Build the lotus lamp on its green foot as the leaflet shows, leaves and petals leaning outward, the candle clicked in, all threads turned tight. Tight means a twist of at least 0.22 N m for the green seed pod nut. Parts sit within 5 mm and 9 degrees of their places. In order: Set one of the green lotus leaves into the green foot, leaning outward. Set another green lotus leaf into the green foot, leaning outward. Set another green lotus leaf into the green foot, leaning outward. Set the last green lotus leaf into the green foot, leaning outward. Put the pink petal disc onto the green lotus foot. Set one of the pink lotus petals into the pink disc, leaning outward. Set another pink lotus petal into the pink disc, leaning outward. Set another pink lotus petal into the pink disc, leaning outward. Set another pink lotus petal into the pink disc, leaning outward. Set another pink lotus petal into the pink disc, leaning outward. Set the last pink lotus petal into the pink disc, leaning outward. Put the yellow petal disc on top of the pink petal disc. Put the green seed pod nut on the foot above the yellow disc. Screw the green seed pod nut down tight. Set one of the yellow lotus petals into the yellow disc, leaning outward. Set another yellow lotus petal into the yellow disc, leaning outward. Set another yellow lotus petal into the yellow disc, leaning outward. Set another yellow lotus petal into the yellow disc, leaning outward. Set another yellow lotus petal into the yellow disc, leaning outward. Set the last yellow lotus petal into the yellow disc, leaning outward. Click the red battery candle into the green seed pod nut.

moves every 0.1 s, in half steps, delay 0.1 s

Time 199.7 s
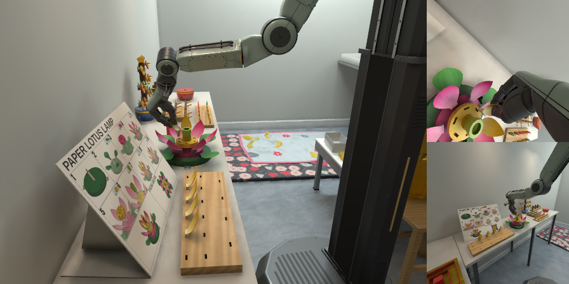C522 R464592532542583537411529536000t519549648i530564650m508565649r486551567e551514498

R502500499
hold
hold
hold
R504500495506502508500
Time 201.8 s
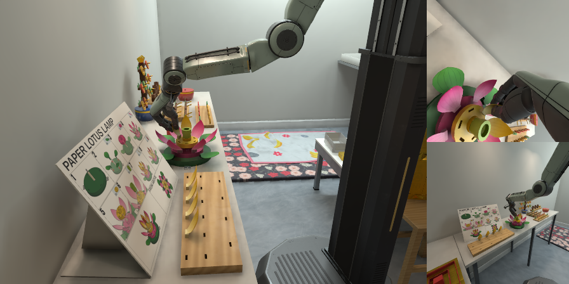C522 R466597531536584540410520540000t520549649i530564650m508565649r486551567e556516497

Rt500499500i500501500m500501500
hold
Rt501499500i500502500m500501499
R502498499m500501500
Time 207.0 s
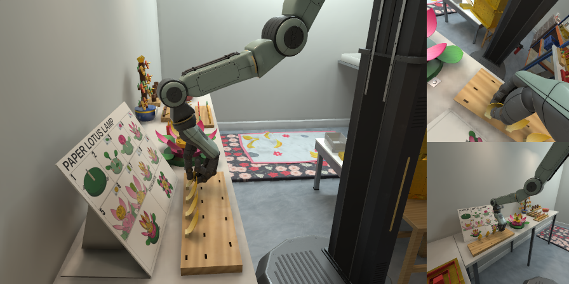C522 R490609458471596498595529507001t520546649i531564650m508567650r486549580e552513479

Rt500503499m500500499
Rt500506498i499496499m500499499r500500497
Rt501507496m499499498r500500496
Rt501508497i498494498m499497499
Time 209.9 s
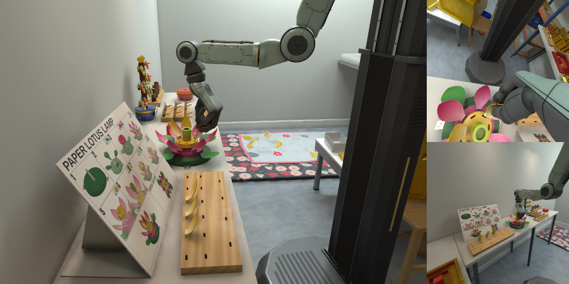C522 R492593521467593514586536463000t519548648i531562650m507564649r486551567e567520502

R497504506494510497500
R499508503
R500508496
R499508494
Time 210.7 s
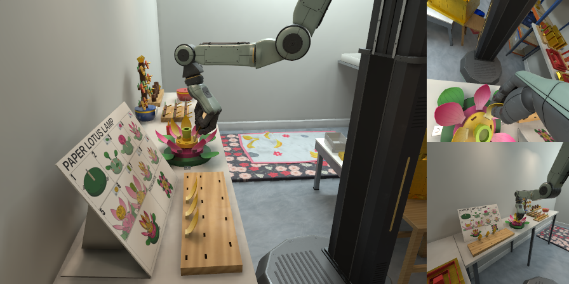C522 R492595521470594512584533456000t519548648i531562650m507564649r486551567e564519503

R495506498
hold
hold
hold
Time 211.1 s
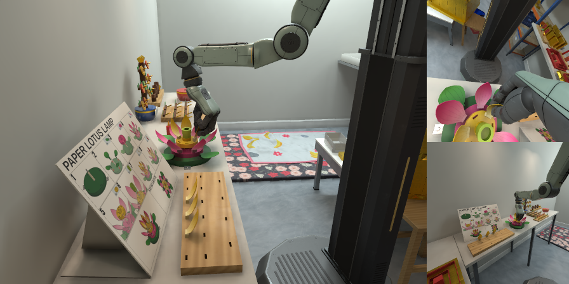C522 R491597521470595512584532456000t519548648i531562650m508564649r486551567e562519504

hold
R497508499t501504499i499497499m500499500
R497514499t501500500i500499500m500499500
Rt500499500i500501500m500501500
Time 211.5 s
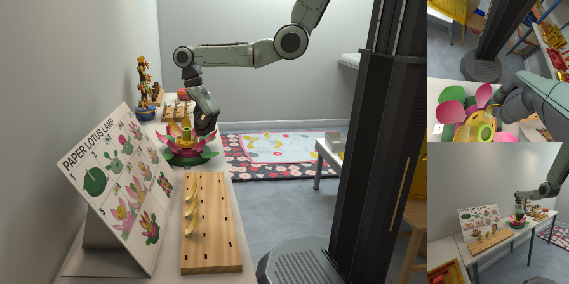C522 R491597521470595512584533456000t519548648i531562650m508564649r486551567e562518504

R498502501
Rt500499500i500501500m500502500
R500498500i500502500m500502500
Rt500495500i500507500m500505500r500500501
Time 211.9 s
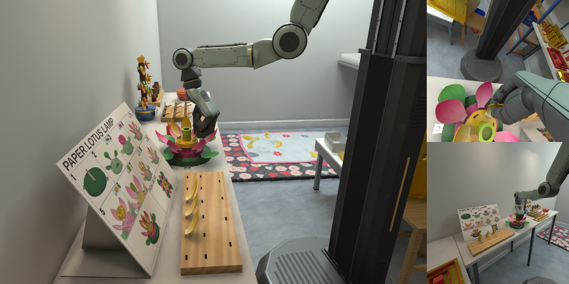C522 R490598521470595512584533456000t519546649i531564650m508565650r486551567e561518504

R502498499t500492500i500511500m500508500r500498506
R502490499i500509500r500497508
R502480499r500497508
R502466499r500499506
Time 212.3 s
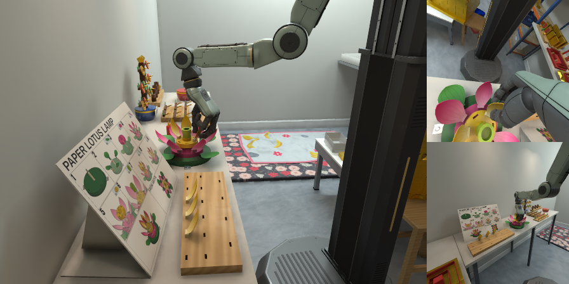C522 R491597521470595512584533456015t519539649i531573650m508573650r486549572e562518504

R502454499r500500504
R502448499500502504500m501501500r500500503
R505448497501502511500r500500502
R508452489504500516500
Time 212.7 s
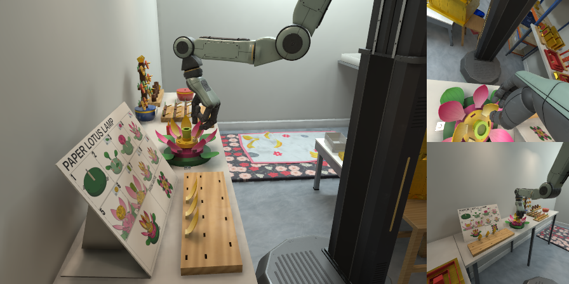C522 R491588521468594512583534456018t519538649i531575650m508574650r486548579e564519503

R506458477505498518500
R504474448502492512500
R501490418501484506500
R500502398500480500500
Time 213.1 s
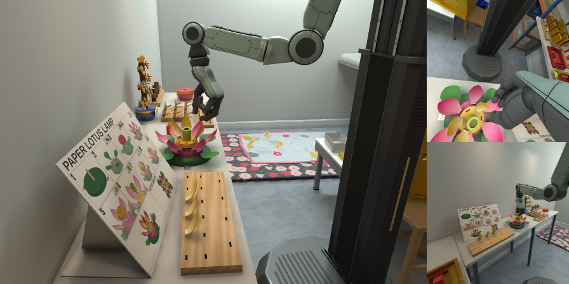C522 R492579515458590514580544458018t519538649i531575650m509575650r486548580e573522500

R500508389500478496500
R501508386500476496500
R499508387497476495500
R499508387497476495500
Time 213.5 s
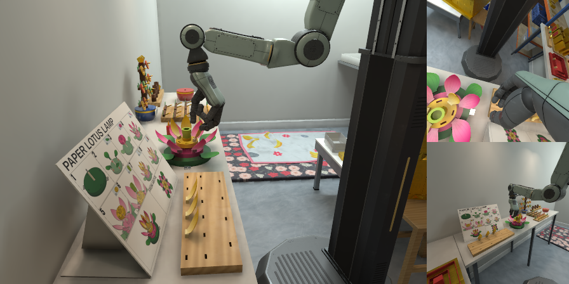C522 R492580491457590508586543473018t519538649i531575650m509575650r486548580e574523494

R500508385498478492500
R500508385500476491500
R498508386502476490500
R497506388502476487500
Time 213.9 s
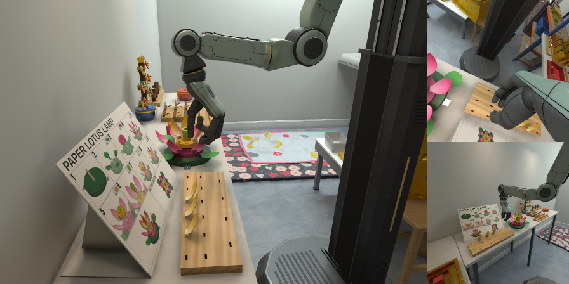C522 R492582466461592501592538488018t519538649i531575650m509575650r486548580e568521487

R496504395504478486500
R498504420503482489500
R498502449501488493500
R499500478
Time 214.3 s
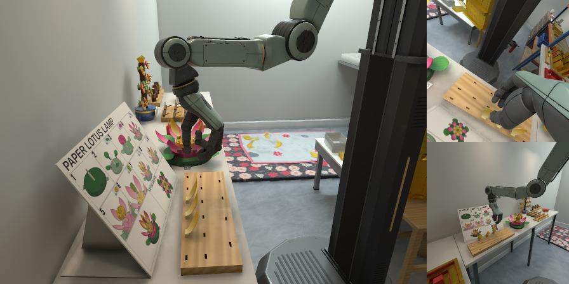C522 R492583444470595499595530505018t519538649i531575650m509575650r486548580e557515475

hold
R501500502499500498500
hold
hold
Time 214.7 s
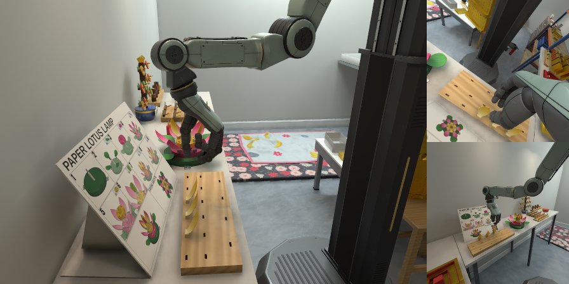C522 R492583441472596498596529507018t519538649i531575650m509575650r486548580e555514473

hold
R500510500e501512502
R500526500e501528502
R500540500e501540502
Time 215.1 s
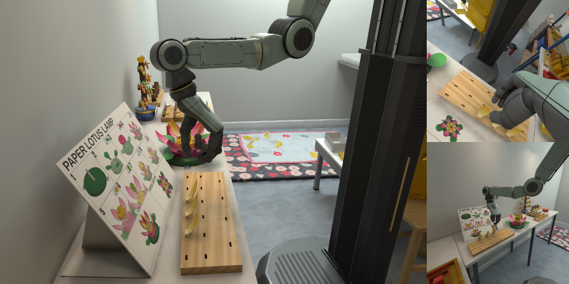C522 R492584441472596498596528507018t519538649i531575650m509575650r486548580e555514473

R498546501e500542500
R500544500e501542502
R500532500e503538501
R500514500e501522502
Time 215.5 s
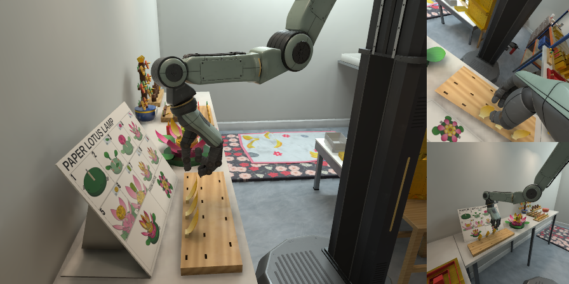C522 R492594441472596498596528507018t519538649i531575650m509575650r486548580e555523473

hold
hold
hold
hold
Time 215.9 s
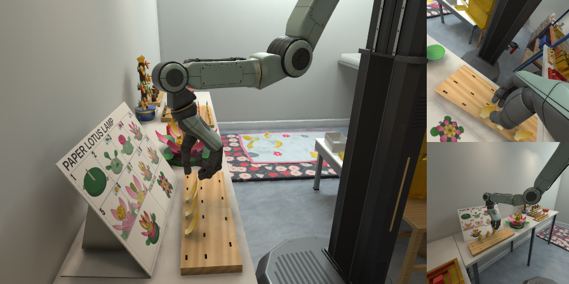C522 R492596441472596498596528507018t519538649i531575650m509575650r486548580e555526473

R499532498t500503500i500496500m500497500
R499560498501498502500t500505500i500494500m500495500
R499562498t500505500i500494500
R499548498t500505500i500494500m500495500
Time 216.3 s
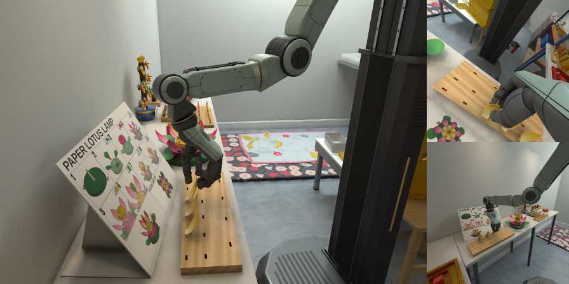C522 R492604440471596499595529508011t519541649i531571650m509572650r486548580e554525473

R500528500t500504500i500494500m500495500
Rt500504500i500494499m500495500
Rt500504500i500495499m500495500
Rt500505500m500495500
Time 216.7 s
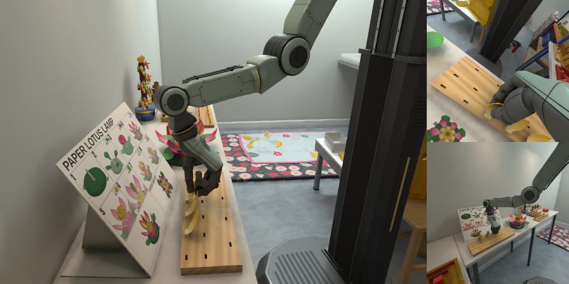C522 R491609440471596498595529508000t520546649i531564650m509566650r486548580e553524472

Rt500502499i499499500m499500500
Rt501506498i499497499m499499499r500500498
Rt501507497i499496498m499498498r500500496
R500498500
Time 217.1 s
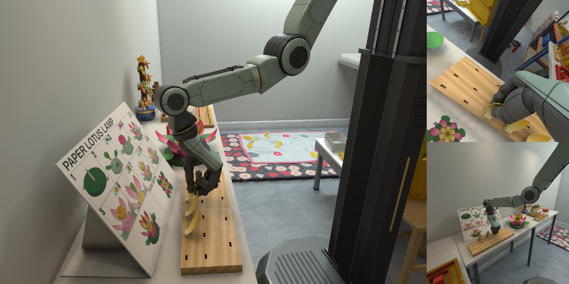C522 R491609440471596498595529508000t520547649i531563650m508564650r486548579e553525472

R500494500t501507498i499495499m500497499r500500496
R500488500r500500497
R500480500r500500497
R501474502500502500500t500507498i499495498r500501497
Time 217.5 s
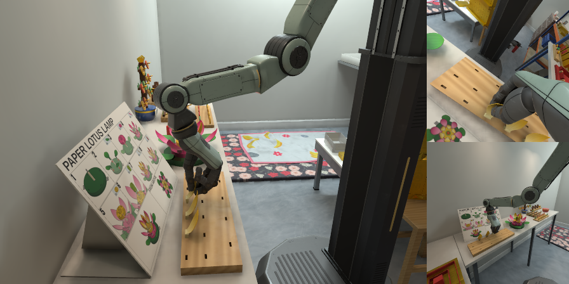C522 R491607440471596498595529508000t520548648i531562651m508564650r486548574e553525472

R499472507500508500500
R495470516501516502500r500501497
R487464539506538506500
R478456561507560510500r500501497
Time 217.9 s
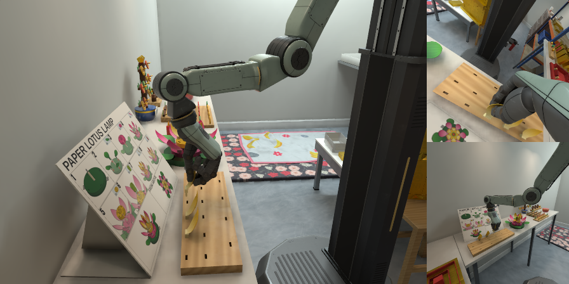C522 R490601443470595502595530498000t519548648i531562650m508564650r486549571e555526474

R472454576508576511500
R469456582510584510500
R468464585509588509500r500502499
R466472586507588510500
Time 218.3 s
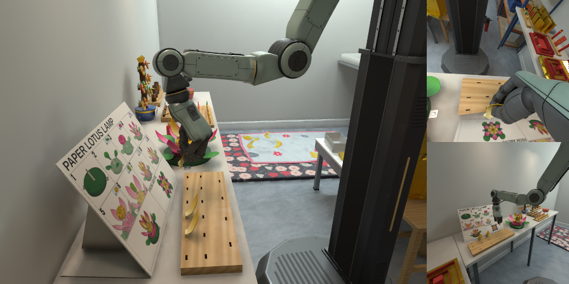C522 R484590461471592526576539448000t519548648i531562650m508564650r486550568e557528482

R465478587506588508500
R463480588504588507500
R464484589502588508500
R464488589501588506500
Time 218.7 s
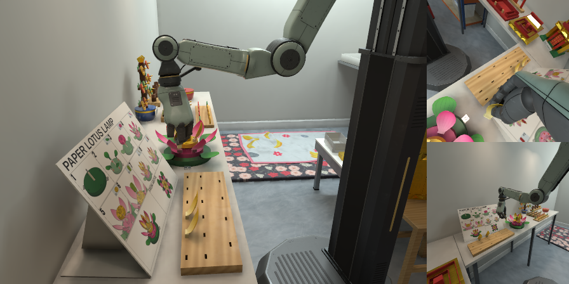C522 R477586481490590543525544414000t519548648i531562650m508564650r486552568e555529490

R465494591498588505500
R463502592497588506500
R464510594495588507500
R465516591494584506500
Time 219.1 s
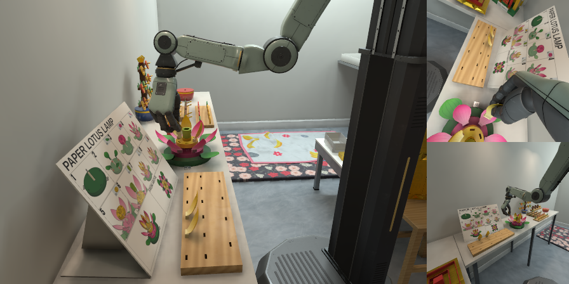C522 R471585502516591539463542417000t519548648i531562650m508564650r486552568e553528498

R472526579494570506500
R480532560496554505500
R489528535497532504500
R495520512499512503500
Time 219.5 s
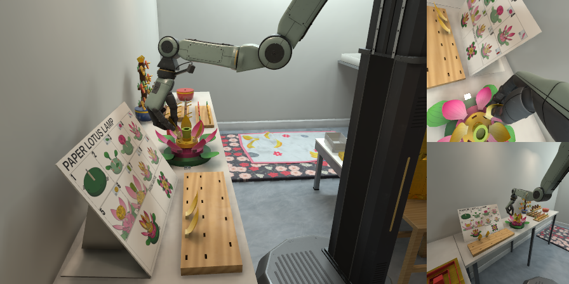C522 R466591517530593522427537443000t519548648i531562650m508564650r486552568e552526506

R499512498
hold
hold
R500500500
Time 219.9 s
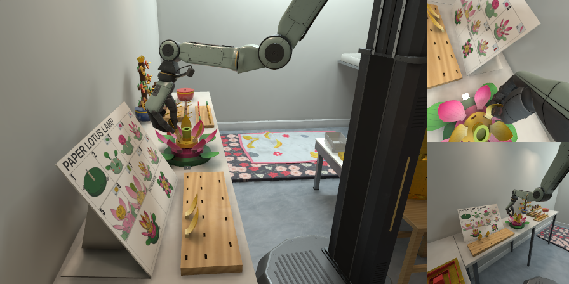C522 R465593517529593521425536445000t519548648i531562650m508564650r486552568e552526506

hold
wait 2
R503498501502504508500
R506498503501510515500
R507502501
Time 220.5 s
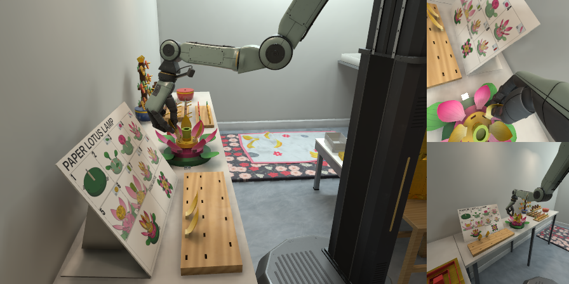C522 R465593517527594522424535445000t519548648i531562650m508564650r486552568e553527506

R504506498
R496508502
R494510506500500500500
R498508501
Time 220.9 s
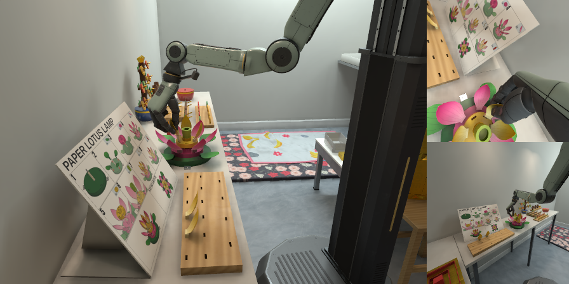C522 R466594518524595521421531448000t519548648i531562650m508564650r486552568e557529505

R506506494i498495498
R508506498
R506510506
hold
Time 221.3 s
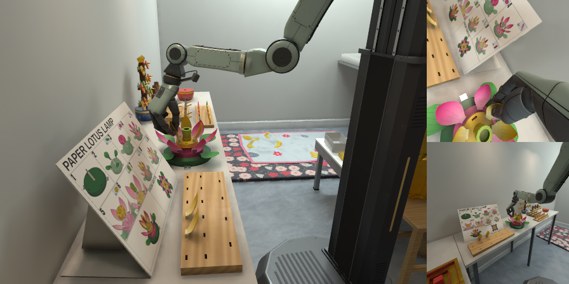C522 R466595518524595521421531448000t519548648i531562650m508564650r486552568e557529505

hold
hold
hold
hold
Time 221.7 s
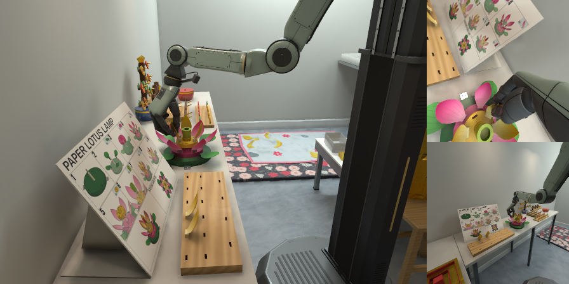C522 R467597518524595521421531448000t519548648i530562650m508564650r486552568e558529505

R501508502t501503499i499497499m500499499
R502514504t501500500i500499500m500499500
R501510502t500499500i500501500m500501500
hold
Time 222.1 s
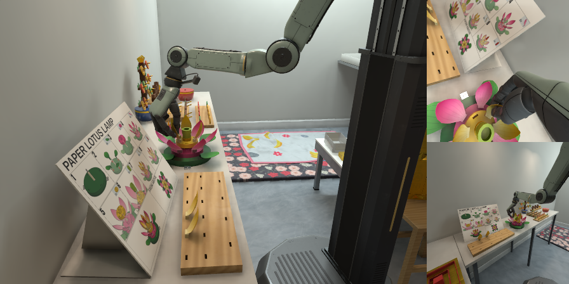C522 R467598519524595521421531448000t519547649i530562650m508564650r486552568e558529505

R500498500t500499500i500501500m500502500
Ri500502500m500502500
Rt500495500i500506500m500505500r500500501
R500498500t500492500i500510500m500508500r500498505
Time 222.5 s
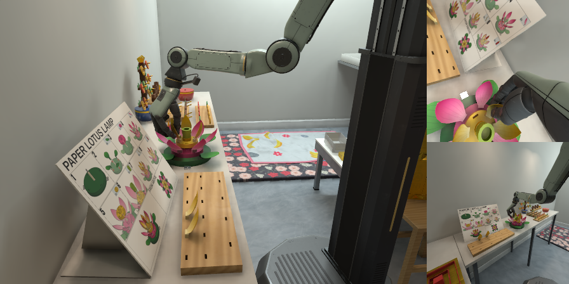C522 R467598519524595521421531448001t519545649i531564650m508566650r486552568e558529505

R500490500i500510500m500508500r500499506
R499480498i500506500r500499506
R499466498r500499506
R497452499r500498505
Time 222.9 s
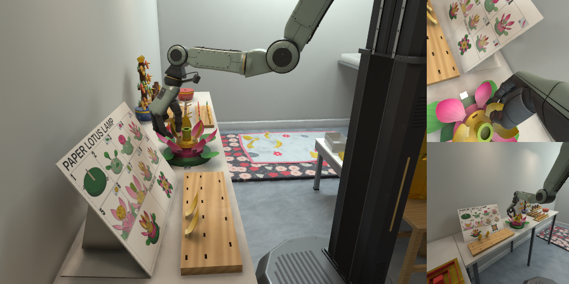C522 R467596519524595521420531448018t519538649i531574650m508574650r486551573e558529505

R496446497r500498504
R497446495500498500500
R502454483502488499500
R508466464504474498500r500500501
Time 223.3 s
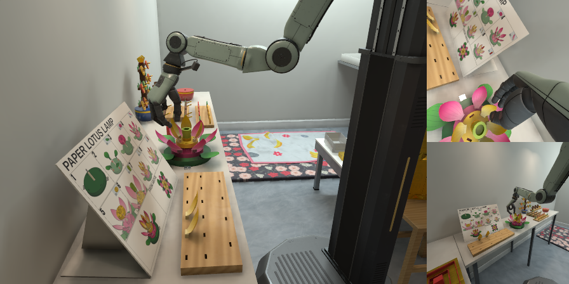C522 R466585518523595521421531448018t519537649i531574650m508575650r486548579e557529505

R517484434507452496500
R528500408509430495500
R535510391507416496500
R537516387504412495500
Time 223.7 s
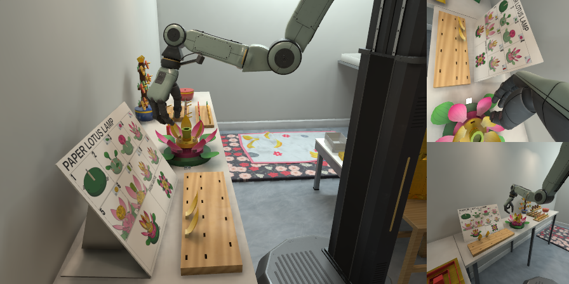C522 R469580505515593533444535425018t519537649i531574650m508575650r486548580e558530501

R537516387504410495500
R538516389503408496500
R539516391499408498500
R538516392496408497500
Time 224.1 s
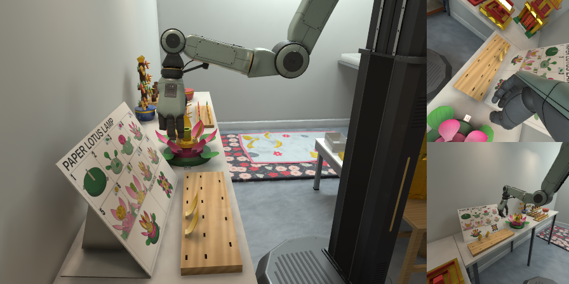C522 R477583481491592539505540408018t519537649i531574650m508575650r486548580e560531492

R538514392494410497500
R537514394492410498500
R535514395491410496500
R533514396491410496500
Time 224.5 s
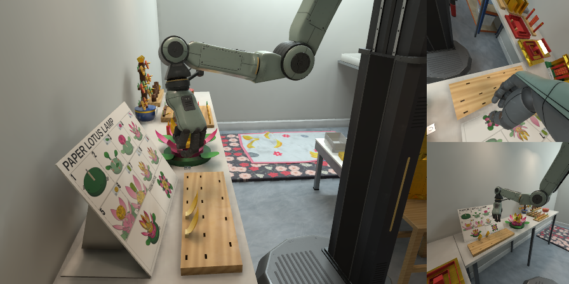C522 R484587456470593522563537432019t519537649i531574650m508575650r486548580e560530484

R531514397486412496500
R529516401486414494500
R522522418487430493500
R515526440490448494500
